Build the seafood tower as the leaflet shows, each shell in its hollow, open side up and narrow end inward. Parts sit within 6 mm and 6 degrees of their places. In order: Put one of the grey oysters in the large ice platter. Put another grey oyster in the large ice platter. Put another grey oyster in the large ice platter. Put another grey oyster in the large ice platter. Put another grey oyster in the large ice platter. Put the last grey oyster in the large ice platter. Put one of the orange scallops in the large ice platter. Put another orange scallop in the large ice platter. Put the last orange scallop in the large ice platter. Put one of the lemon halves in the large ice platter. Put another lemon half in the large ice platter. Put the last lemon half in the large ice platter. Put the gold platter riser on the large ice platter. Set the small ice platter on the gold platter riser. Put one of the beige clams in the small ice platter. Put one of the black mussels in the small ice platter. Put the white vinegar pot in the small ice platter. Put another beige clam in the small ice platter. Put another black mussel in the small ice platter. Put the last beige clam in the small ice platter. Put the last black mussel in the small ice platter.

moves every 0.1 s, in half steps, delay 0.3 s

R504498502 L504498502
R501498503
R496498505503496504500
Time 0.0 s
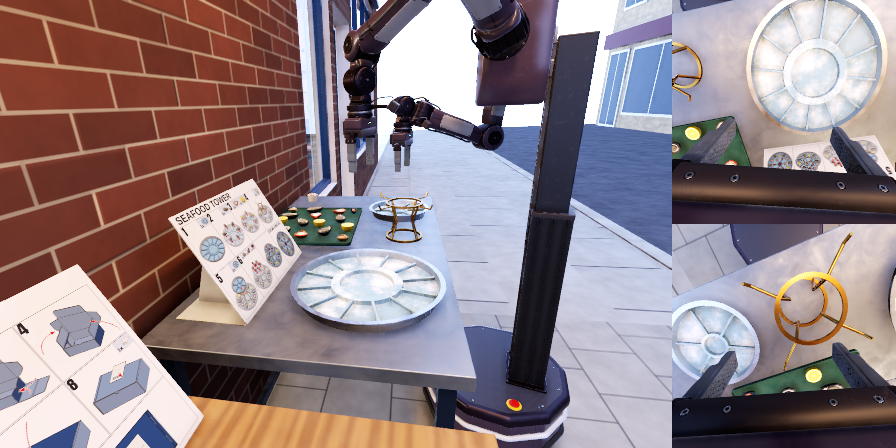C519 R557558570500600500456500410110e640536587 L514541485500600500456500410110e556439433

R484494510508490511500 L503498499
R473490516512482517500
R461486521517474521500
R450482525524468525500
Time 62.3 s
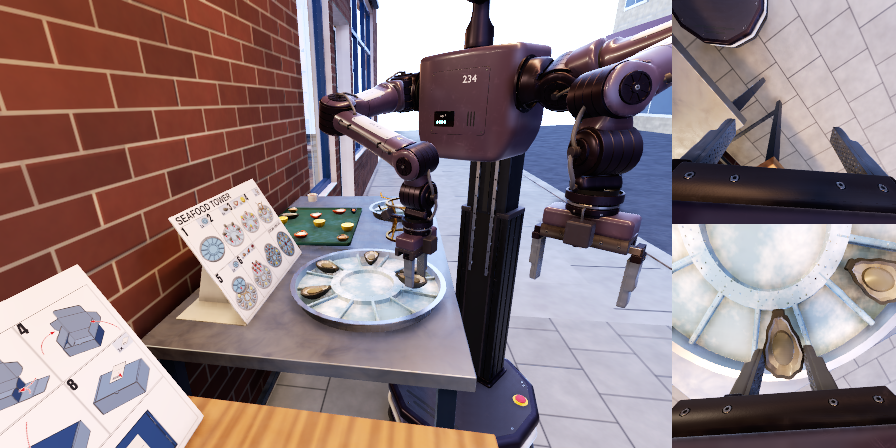C519 R543605435499600501566500575044e502507488 L591574373500600500564500423110e656472390

R500524504498500499510
R498512504500500500508
hold
hold
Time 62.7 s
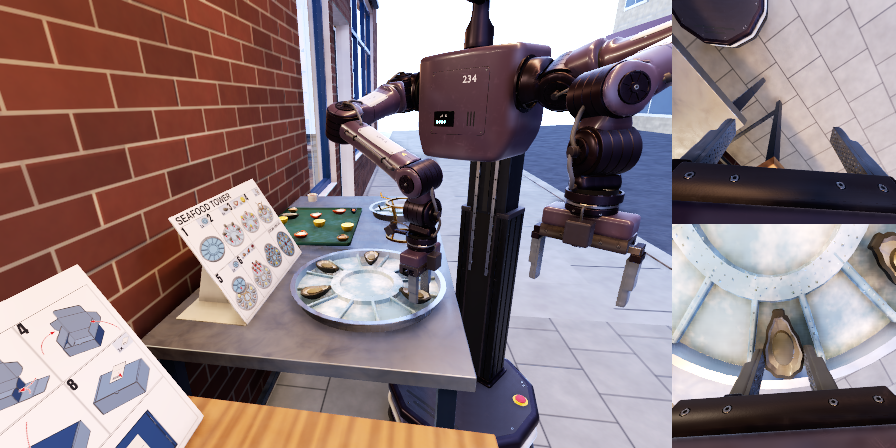C519 R544613434500600500566500575044e504512487 L591574373500600500564500423110e656472390

hold
hold
hold
hold
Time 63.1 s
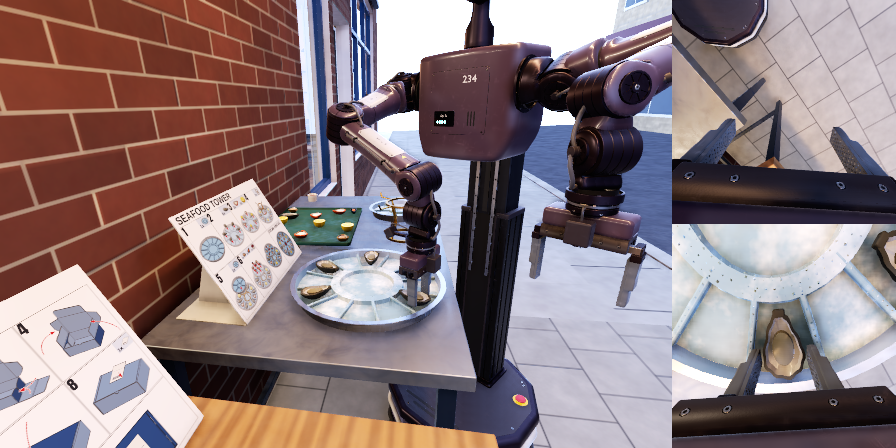C519 R544614434500600500566500575052e504512487 L591574373500600500564500423110e656472390

hold
hold
R500498504
R499498506
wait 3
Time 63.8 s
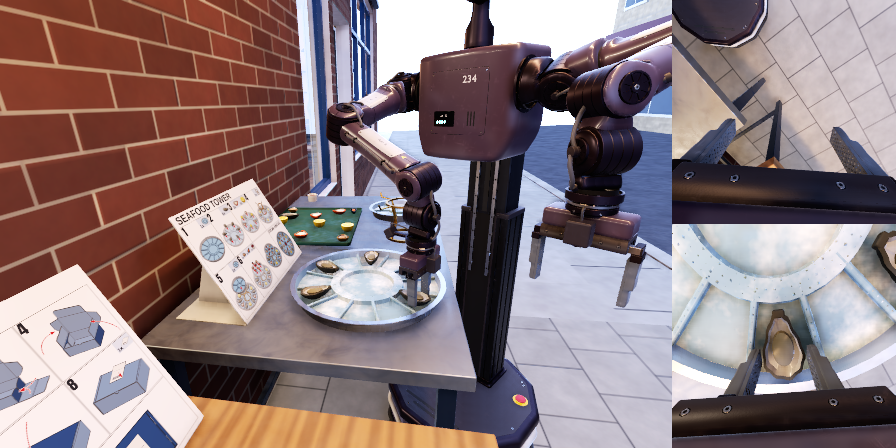C519 R544614434500600500566500575052e504512487 L591574373500600500564500423110e656472390

R501486503
R498472504498500499508
R496458509498502499500
R491450518500506500500e479468512
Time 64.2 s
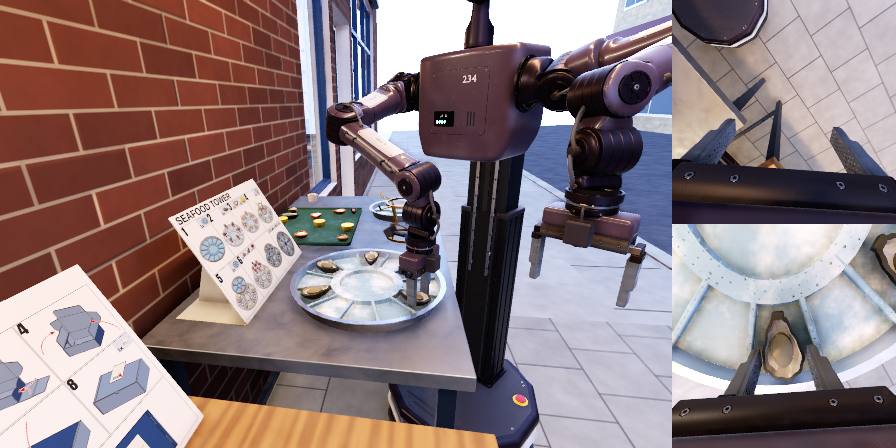C519 R544612434500600500566500575052e503511487 L591574373500600500564500423110e656472390

R479464539500514500500
R466482562499522502500
R453492584500532500500
R447498599500538500500
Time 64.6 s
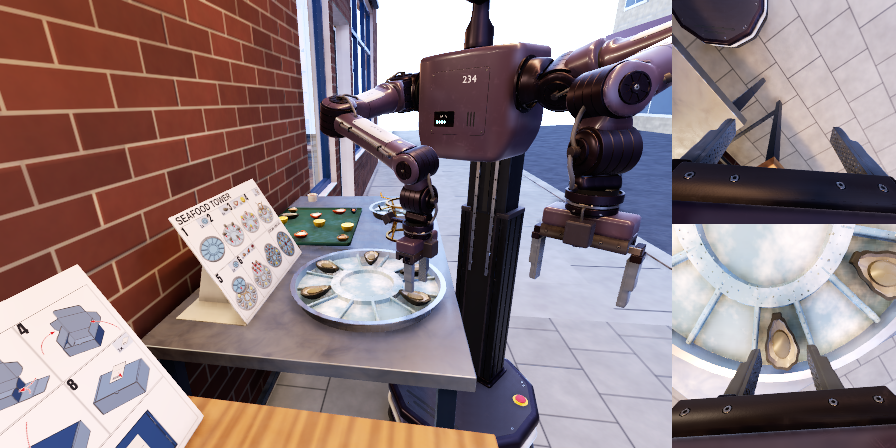C519 R541604439500600500570500572060e498506491 L591574373500600500564500423110e656472390

R443502606500538500500
R442500608500538500500e452490606
R442500608500540500500
R443500606500540500500
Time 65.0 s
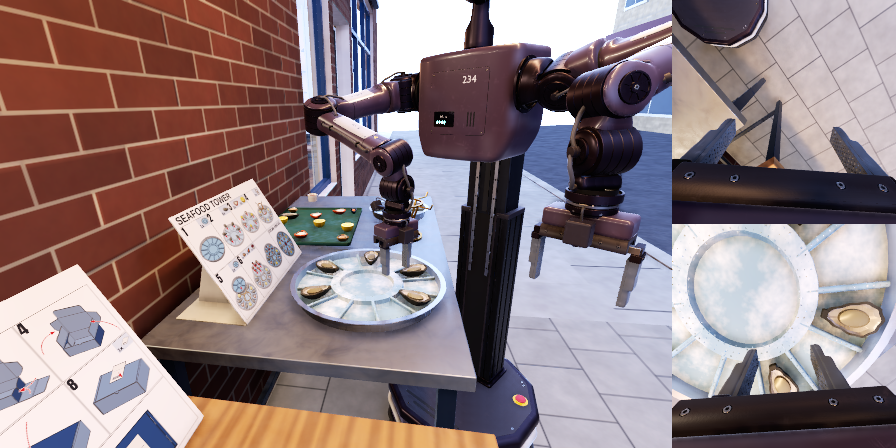C519 R528604462500600499588501547060e485507511 L591574373500600500564500423110e656472390

R442500608501540498500
R442500608503540499500
R442500608502540501500e508484628
R442500608500538500500e522476630
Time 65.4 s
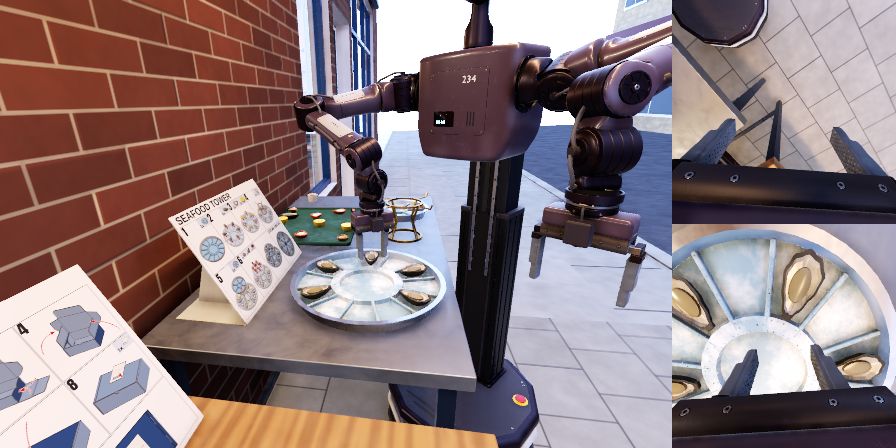C519 R517603482500600499598500522060e478504539 L591574373500600500564500423110e656472390

R440500607500538500500
R442500608500540500500
R443500606500540500500
R442500608502540501500
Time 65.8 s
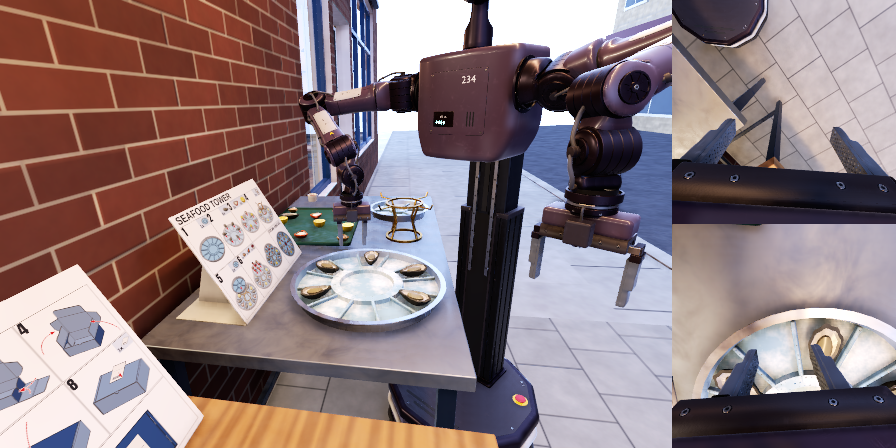C519 R502604509500600500599500487060e483500569 L591574373500600500564500423110e656472390

R440500607502540501500
R441500605500540500500
R443500606500540500500
R443498606500540500500
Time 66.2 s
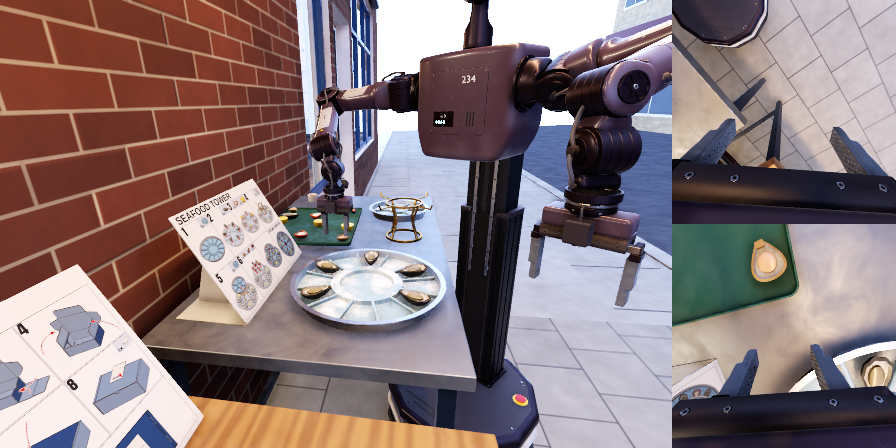C519 R490604529500600500592500461060e499497593 L591574373500600500564500423110e656472390

R443498606500540500500e555496537
R443500606502538501500e544500528
R443500606502538501500e533500520
R441500605501540503500
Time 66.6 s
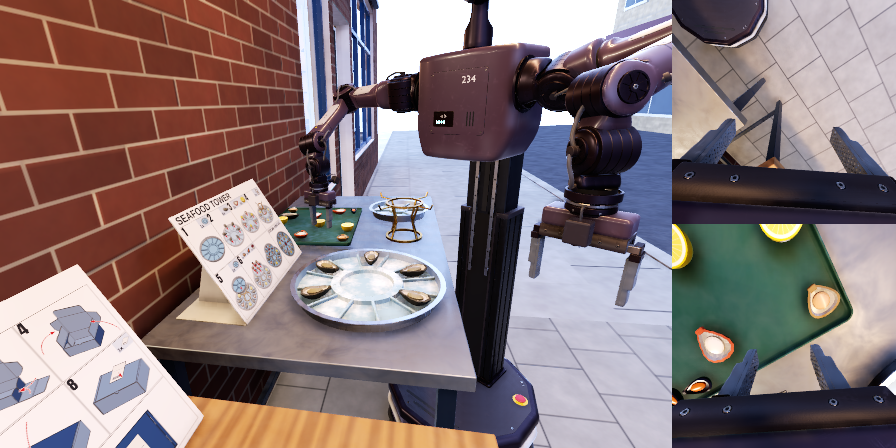C519 R477604553500600500576500435060e513495605 L591574373500600500564500423110e656472390

R442500603500540500500
R444498604500540500500
R444498604502540501500
R443498606502540501500
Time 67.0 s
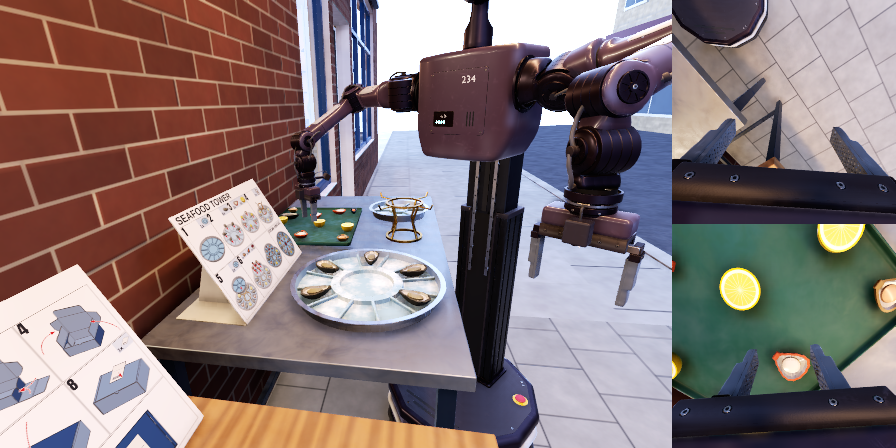C519 R464604576500600500553500415060e518495608 L591574374500600500564500423110e656472390

R444498604500540500500
R445498602502538501500
R449498593501536503500
R456500583501532503500
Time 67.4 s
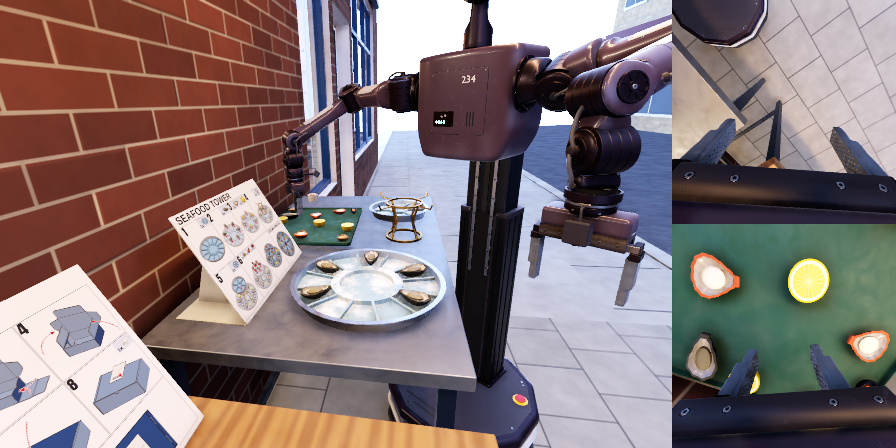C519 R451604600501600500524500403060e514495605 L591574374500600500564500423110e656472390

R465498570502526501500
R473496552502518501500
R482496533502512501500
R492498521502508501500
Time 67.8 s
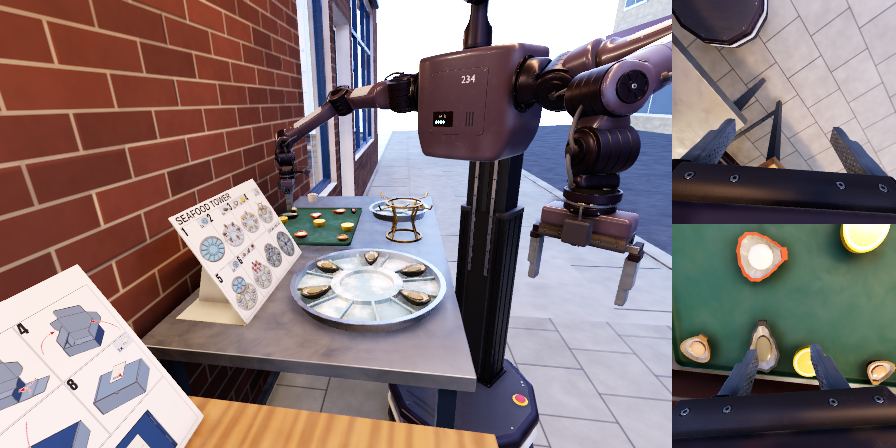C519 R441604618500600500500500400060e503497597 L591574374500600500564500423110e656472390

R498498510
hold
hold
hold
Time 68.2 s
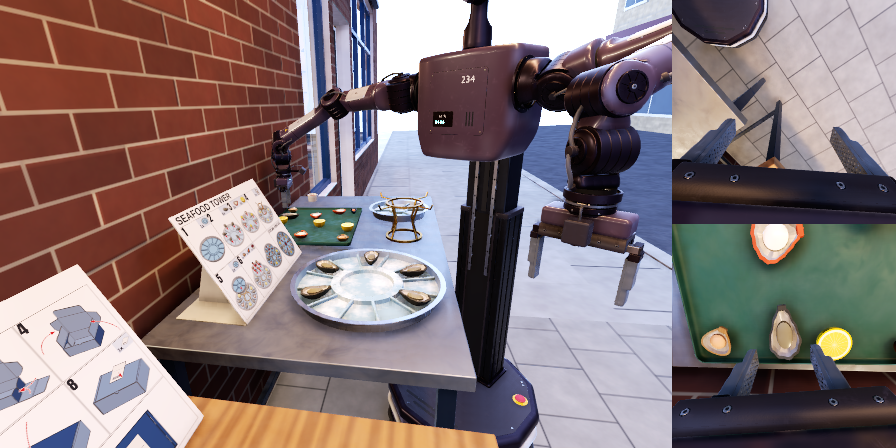C519 R438604623500600501493501400060e499499594 L591574374500600500564500423110e656472390

hold
R504498497
R504496495
hold
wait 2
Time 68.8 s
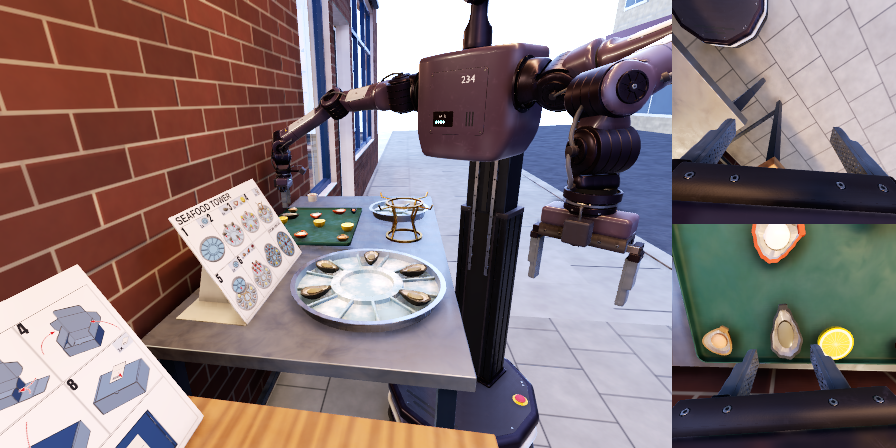C519 R438604623500600501493501400060e500499594 L591574374500600500564500423110e656472390

R503510499498500499494
R503526499
R501542498
R501550498
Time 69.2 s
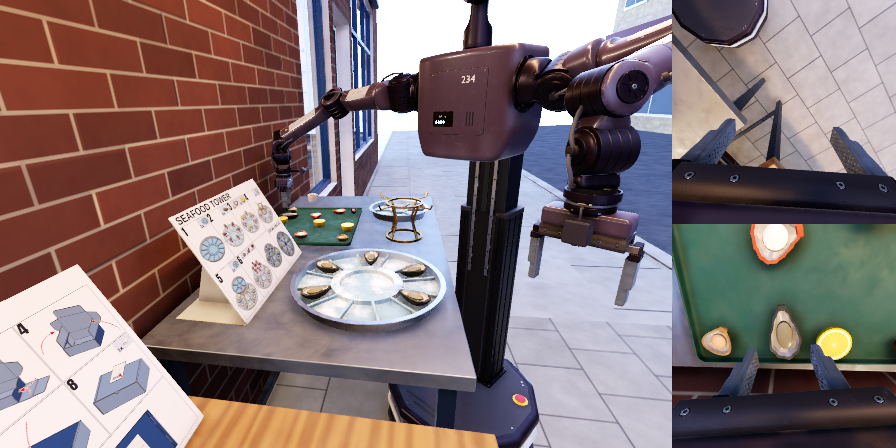C519 R438605623500600500493500400060e499499593 L591574374500600500564500423110e656472390

R501542498
R503526499
R503510499 L504500500
hold
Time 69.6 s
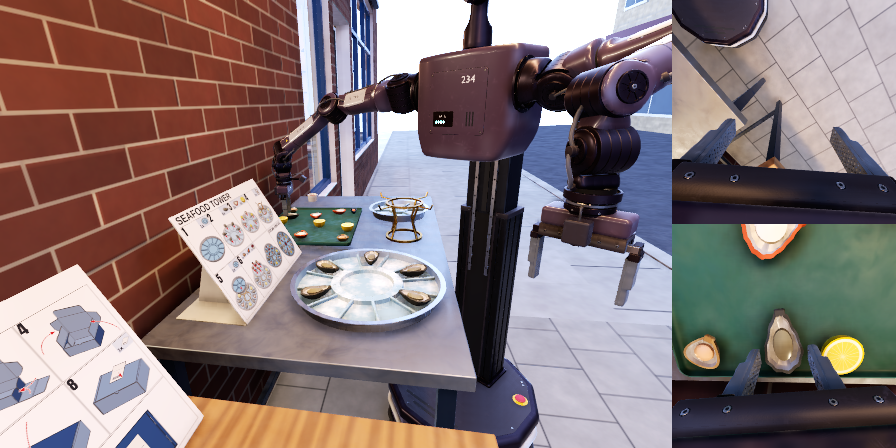C519 R437616622501600500493500400054e496504589 L591574374500600500564500423110e656472390

hold
R503498499500500500484
hold
hold
hold
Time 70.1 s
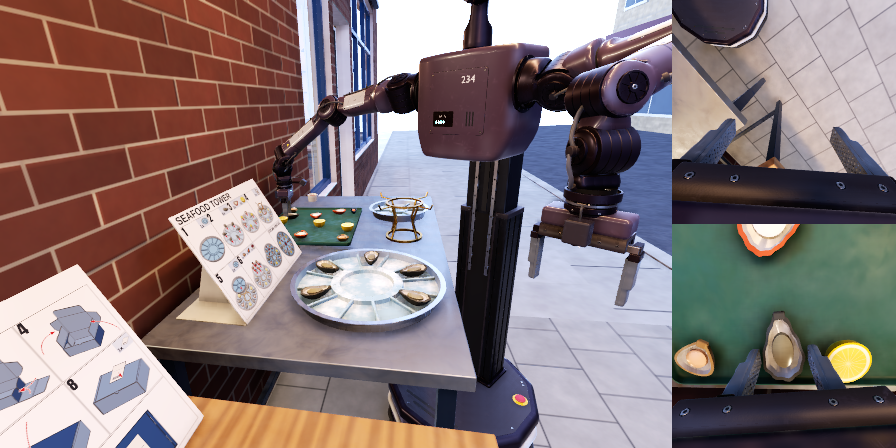C519 R438616622500600500493500400054e496505589 L591574374500600500564500423110e656472390

hold
hold
R502496501499500502494
R502488501
R502480501
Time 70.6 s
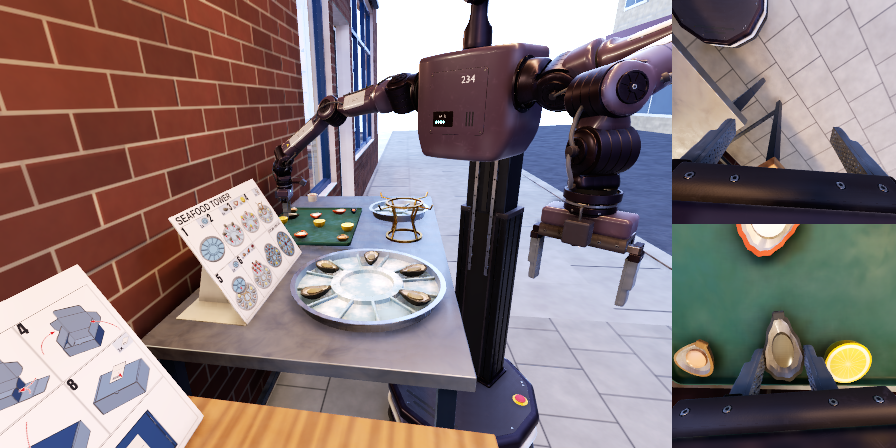C519 R438617622500600500493500400044e496505588 L591574374500600500564500423110e656472390

R503466499
R504452497
R503450499
R504456500
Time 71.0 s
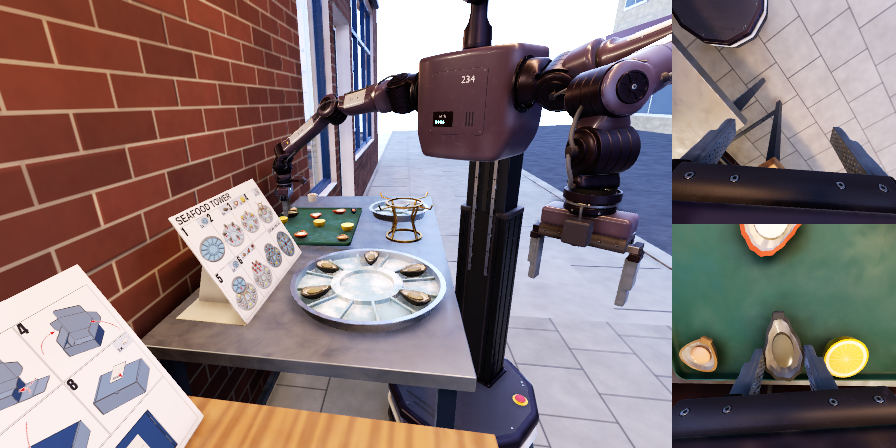C519 R437613622500600500493499400044e497502591 L591574374500600500564500423110e656472390

R504468500
R503480499
hold
hold
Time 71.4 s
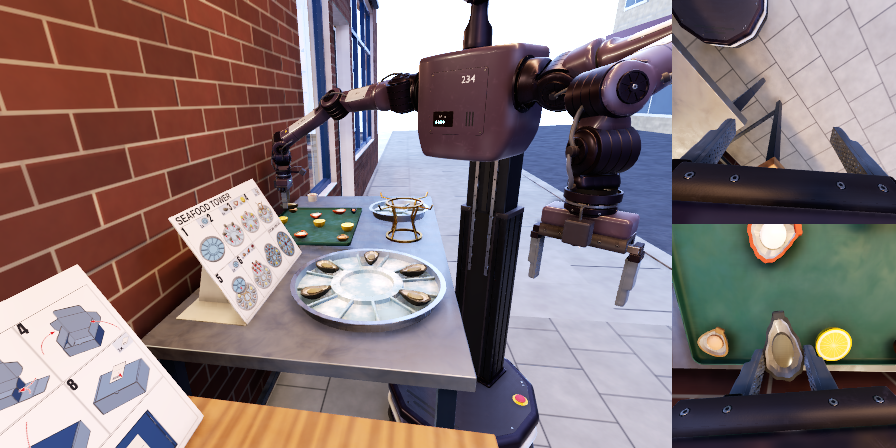C519 R438603622500600499493499400044e500499594 L591574374500600500564500423110e656472390

hold
R506498492503498499500
R512498479503496499500
R519496456500492500500
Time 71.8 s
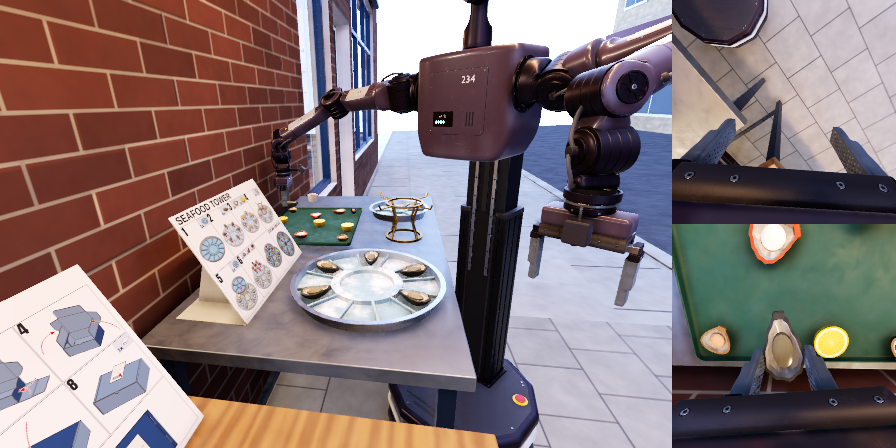C519 R437603622500600499493499400044e500499594 L591574374500600500564500423110e656472390

R525496432500486500500
R533496412500482500500
R538496396500478500500
R540498388498476499500
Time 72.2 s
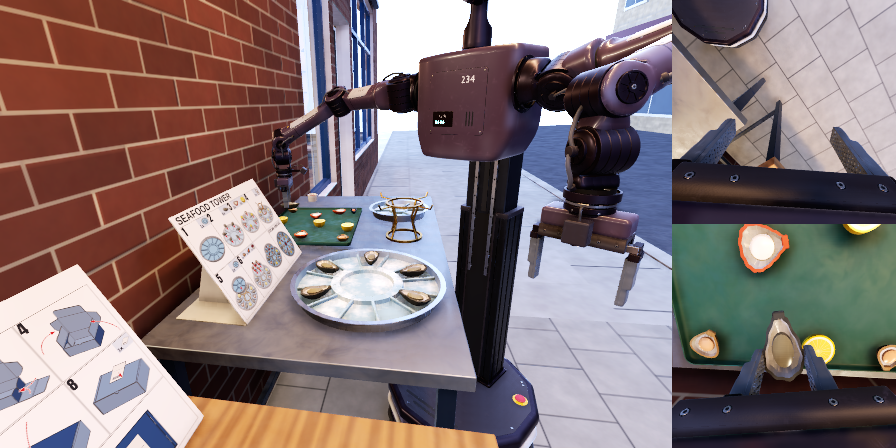C519 R441603613500600501500501400044e505496599 L591574374500600500564500423110e656472390

R541498385498478499500
R543498385498478499500
R542498387500476500500
R541498386500476500500
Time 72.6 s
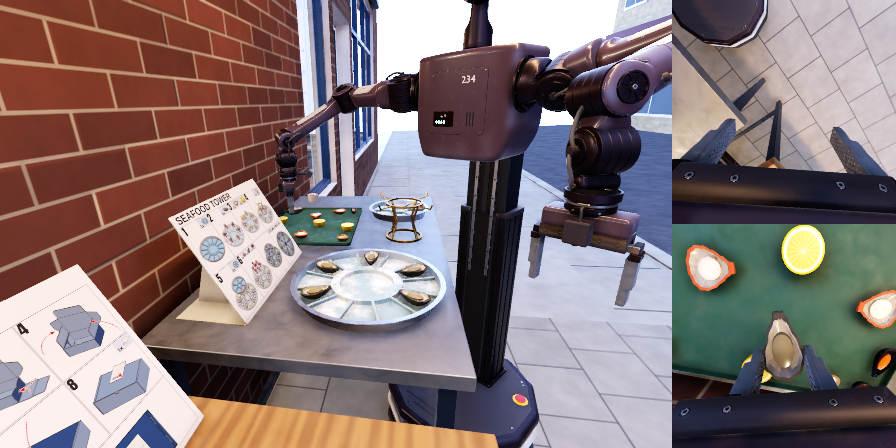C519 R449603589500600501517501401044e511494603 L591574374500600500564500423110e656472390

R541498386498476499500
R541498386498476499500
R542500387500478500500
R542498389500478500500
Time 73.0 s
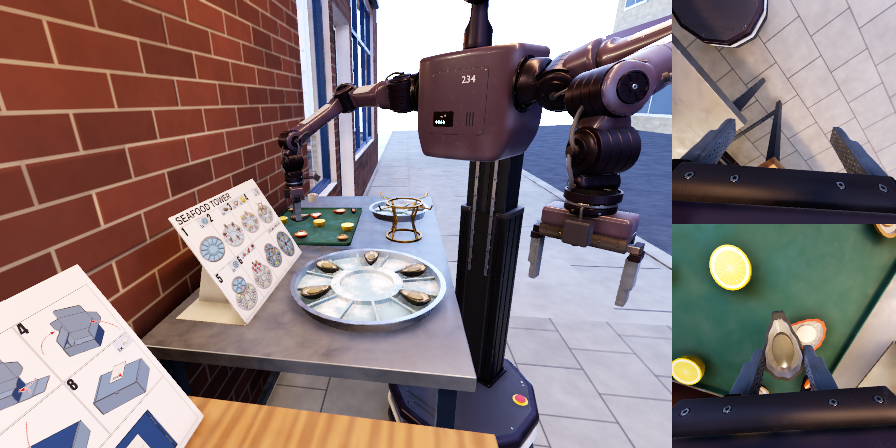C519 R458602564500600501535501406044e508494602 L591574373500600500564500423110e656472390

R540498388498476499500
R541498386498476499500e443510442
R541498386500478500500e439506429
R538498387500476500500
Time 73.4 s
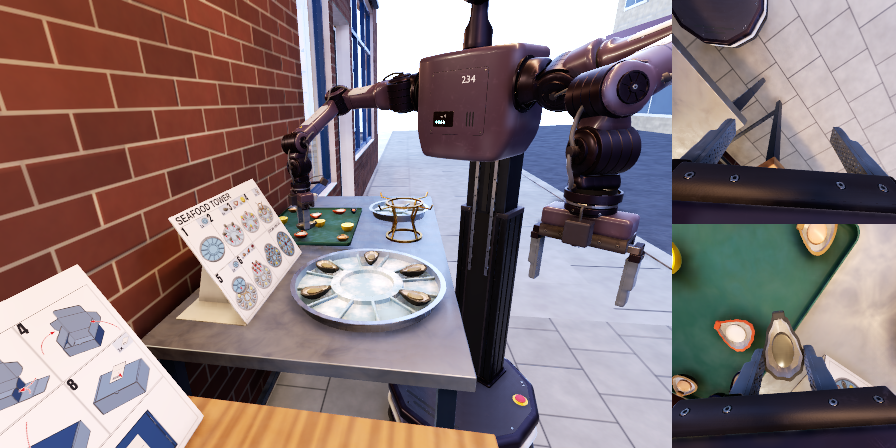C519 R467603538500600500551500414044e499497594 L591574373500600500564500423110e656472390

R540498388500476500500
R543498390500478500500
R542498389498478499500
R540498388498476499500
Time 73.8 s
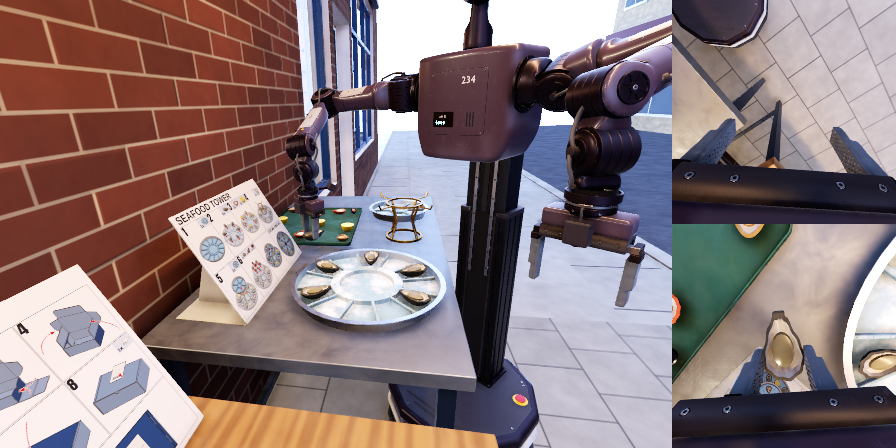C519 R476603510500600501567501426044e487499577 L591574373500600500564500423110e656472390

R540498388500476500500e472508382
R542498389500478500500
R541498386497478501500
R540498388497476501500
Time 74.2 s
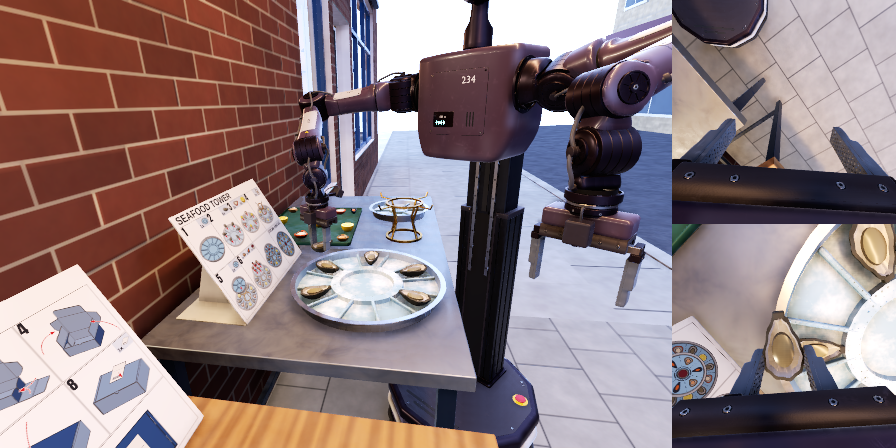C519 R484603488500600501578500438044e479502554 L591574373500600500564500423110e656472390

R539498390500476500500e513506380
R541498391500476500500e523502378
R539498390499476502500
R539498390497478501500
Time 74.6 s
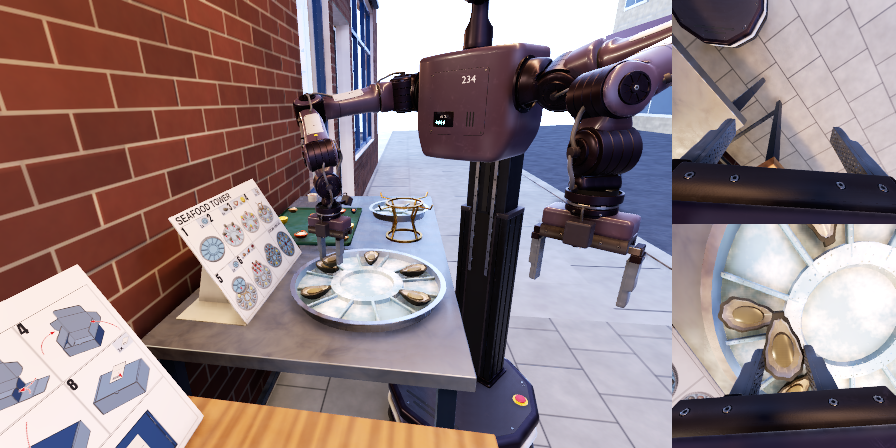C519 R493603462500600501588500452044e479504528 L591574373500600500564500423110e656472390

R540496393498478499500
R535498404500480500500
R531500417499482502500
R523510438497486501500
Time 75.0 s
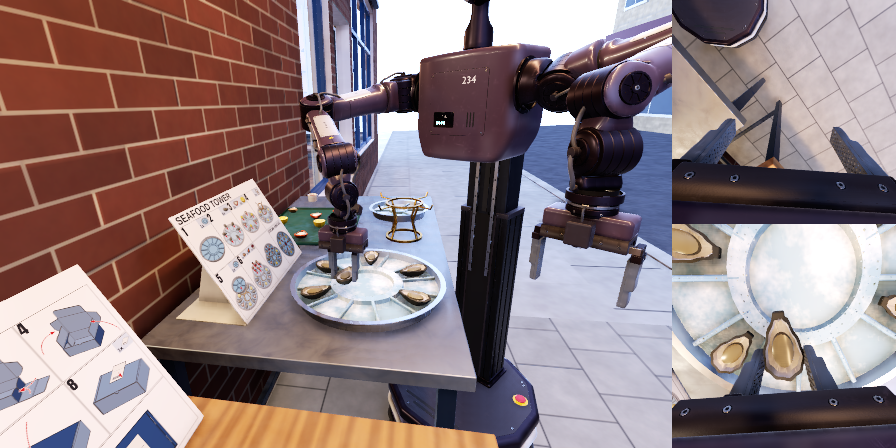C519 R502603437500600501595500469044e488505504 L591574373500600500564500423110e656473390

R515524459498490499500
R507536481e535516468
R502542496
R498534504
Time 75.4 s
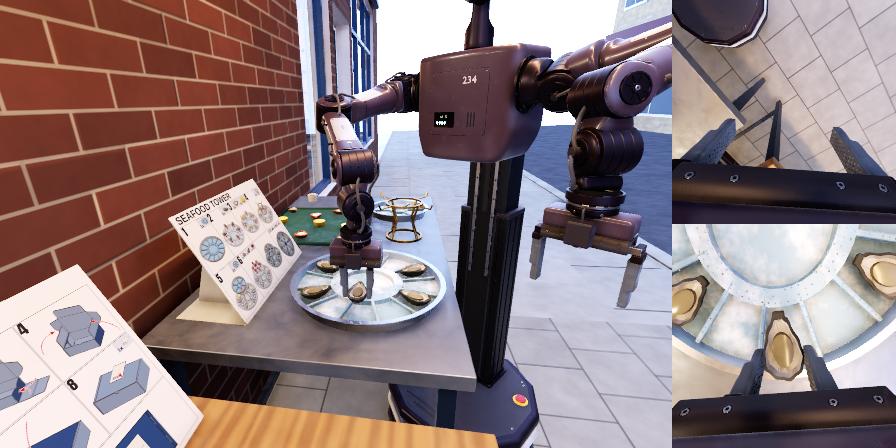C519 R507607421500600501598500480044e499508490 L591574373500600500564500423110e656472390

R500524504499500502510
R500510504499500502508
hold
R501498503
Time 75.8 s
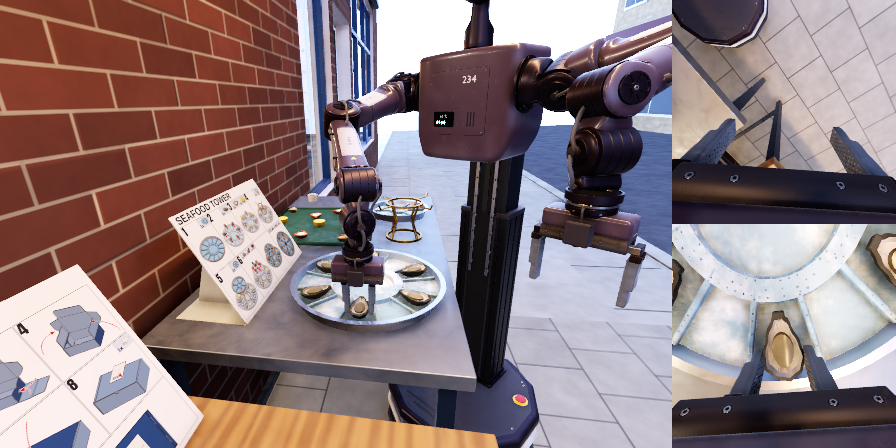C519 R507614421500600500598501480044e503511487 L591574373500600500564500423110e656472390

hold
hold
hold
hold
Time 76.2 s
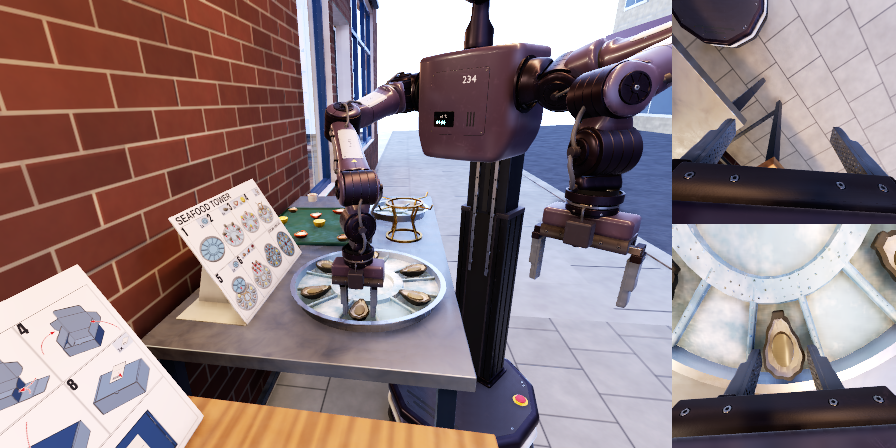C519 R507614421499600500598501480052e503511487 L591574373500600500564500423110e656472390

hold
hold
R499498506
hold
R499498506
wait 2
R501486503
R500472504500500500518
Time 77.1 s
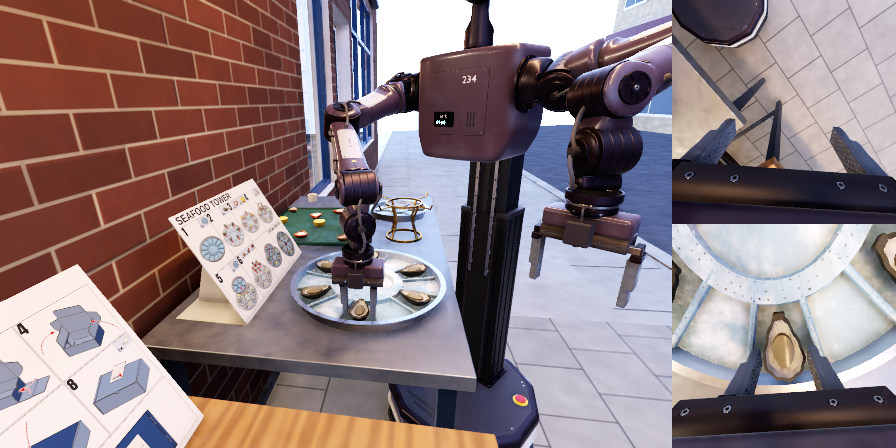C519 R507614422499600500598501480052e502511488 L591574373500600500564500423110e656472390

R496456514
R492448527499500497500
R483462554
R473484585500498500500
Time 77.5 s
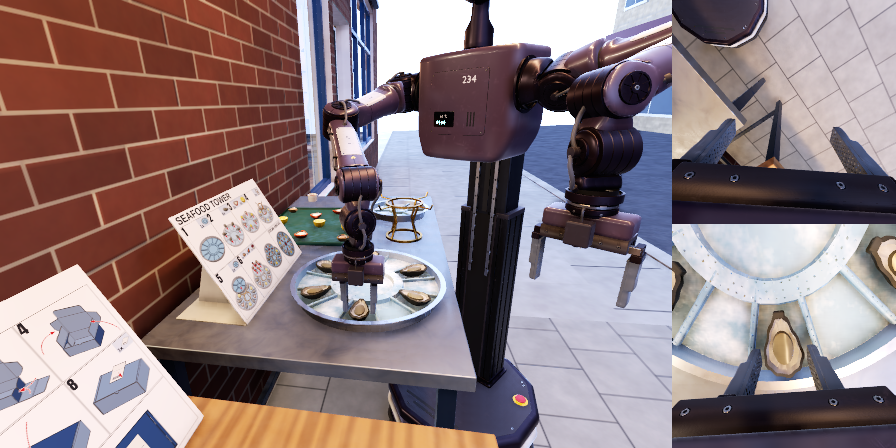C519 R507610422499600500598501480052e500508490 L591574373500600500564500423110e656472390

R465496605e444486582
R460498616500498500500e447484592
R460500621501496498500e455488605
R460500621501496498500e465490607
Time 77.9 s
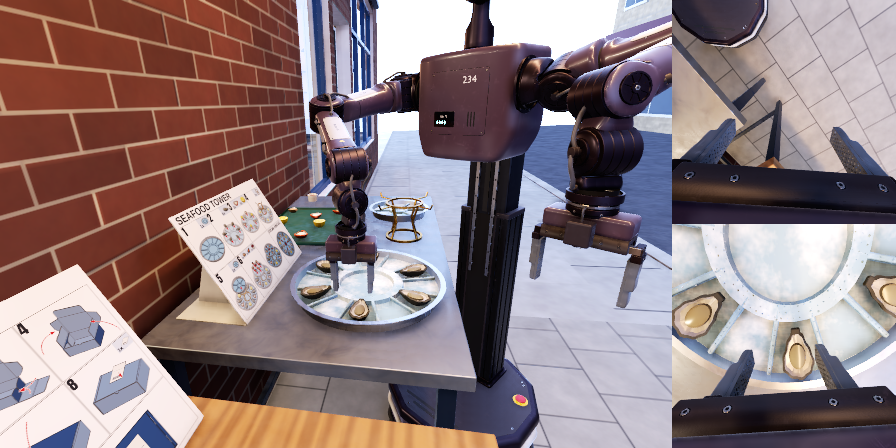C519 R501603439500600500598500481070e487504506 L591574373500600500564500423110e656472390

R460500621e475490610
R460500621500498500500e484486608
R459500620500496500500
R459500620
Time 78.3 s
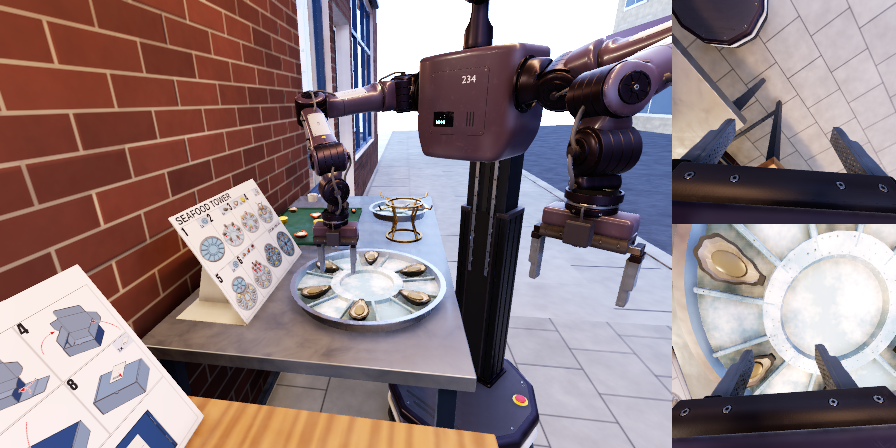C519 R493603462500600500599500483070e479501531 L591574373500600500564500423110e656472390

R460500621500498500500
R460500621
R459500620502498501500
R459500620502496501500e538486593
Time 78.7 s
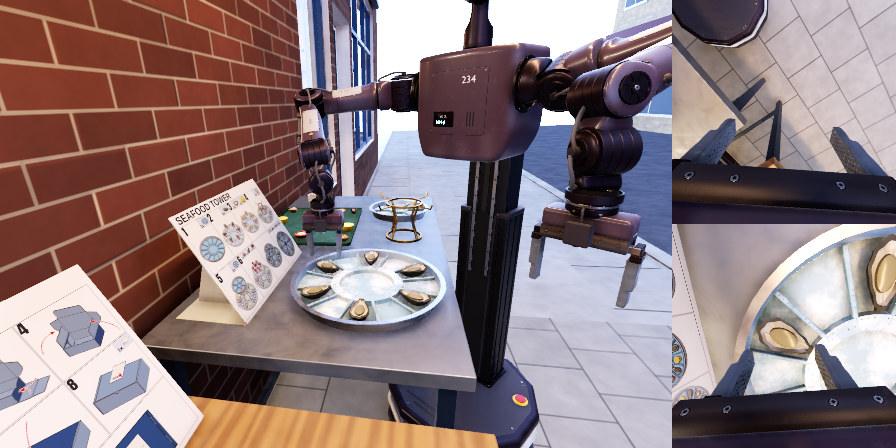C519 R484604488500600499599500485070e480499557 L591574373500600500564500423110e656472390

R461500619
R461500619500498500500
R460500621501496498500
R461500619
